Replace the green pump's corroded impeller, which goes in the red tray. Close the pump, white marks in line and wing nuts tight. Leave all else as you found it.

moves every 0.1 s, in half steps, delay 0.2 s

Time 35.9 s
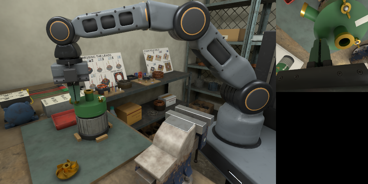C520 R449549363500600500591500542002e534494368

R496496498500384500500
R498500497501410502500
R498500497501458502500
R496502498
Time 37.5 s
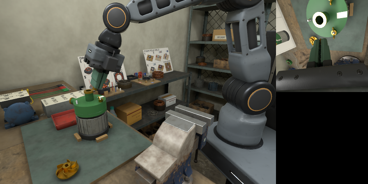C520 R468539362459591496576537554002e567474370

R563570497452598486500
R557578498457598468500
R547586498467596454500
R542594498477594443500
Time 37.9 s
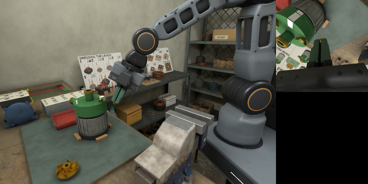C520 R482552363457590497587541474002e580472371

R532592498486586447500
R519586499493572461500
R509570499498550475500
R503548498499526488500
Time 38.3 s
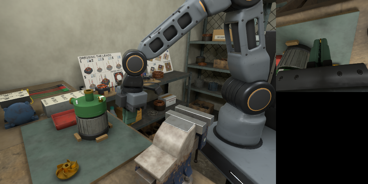C520 R491572363493600500557505418002e566475370

R499526498
R499510498
hold
hold
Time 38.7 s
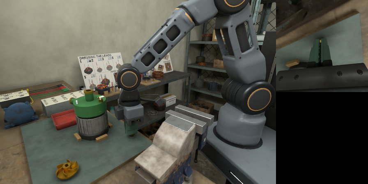C520 R492581363500600501542500409002e557478369

hold
R497504499
R497504502
R495506503
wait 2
R497502499500500500500
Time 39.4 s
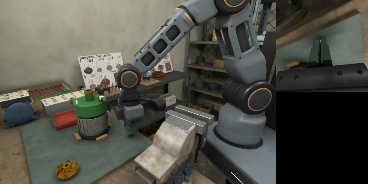C520 R492581363501600500542500409002e557478369

hold
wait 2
R499502498500500500515
hold
hold
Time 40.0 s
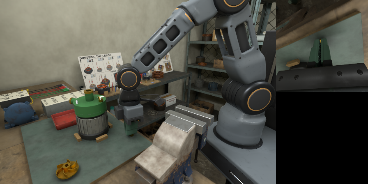C520 R491581363500600500542500409002e557478369

hold
R497502499
hold
hold
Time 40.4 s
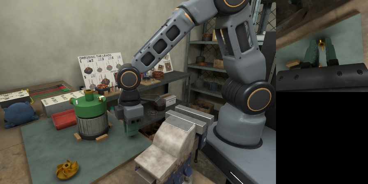C520 R491581363500600500542500409017e557478369

hold
R497484499501506502500
R496464501499514510497
R490440499495530532500
R480420499488550554500
R471406500478566558500
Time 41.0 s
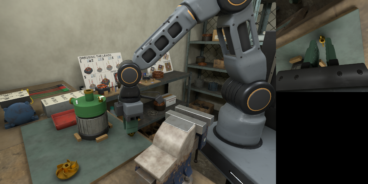C520 R491577363497600500537501407017e560477369

R462402501469578547500
R452408503467584512500
R444418506469584475500
R438440508480574448500
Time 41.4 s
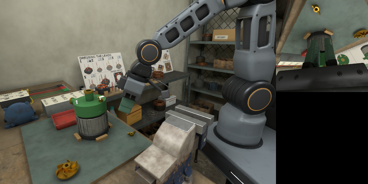C520 R485557364458591497490492401014e580472371

R441460508490560437500
R447480507496544450500
R457494504500528471500
R475500502501516487500
